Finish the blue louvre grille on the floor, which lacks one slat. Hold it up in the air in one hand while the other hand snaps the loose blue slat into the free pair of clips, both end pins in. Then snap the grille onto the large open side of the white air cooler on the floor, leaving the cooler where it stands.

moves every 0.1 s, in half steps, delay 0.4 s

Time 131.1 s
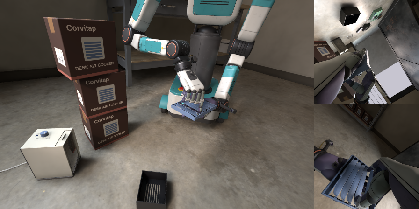C529 R541569382502600503552501415049t514500622i515594621m507535585r492530576l482532568e472517462 L551559380465415460573449545028t553396574i527359591m505346592r483358591l461378578e611522453

Lm497513515r499503504l499506508
Lm496514516
Lm496515517l499506508
Lt500500501m496515517r499503504l499507507
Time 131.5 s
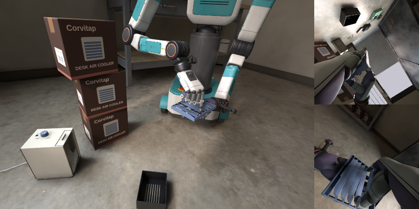C529 R541570382503600503551501414049t513500622i515594621m507535585r492530576l482532568e472517463 L551559380465415460573448545029t556396574i527359591m505346590r482357590l460378578e611522453

Lm496516517l499507507
Lm496518518r500503504
Lm496518519r500504505l500504504
R499524507 Lm496519519r500504504l500503504
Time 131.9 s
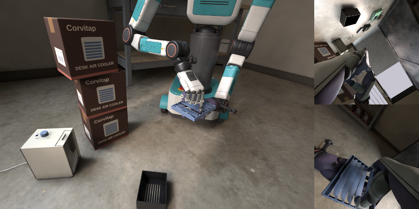C529 R541569382503600503551501414050t513500622i515594621m507535585r492530576l482532568e472517463 L551560380464415460573448545028t555396574i527359591m505347592r482358592l460379581e611522453

Rt502504500i501496501m500500499r500500498l501500500 Lm496519518r500504504
Rt502505500i501496501m500500497r500500497l501500498 Lm497515512r500498497l500503504
Rt503504501i501497501 Lm497514511r500496496
Lm496512509
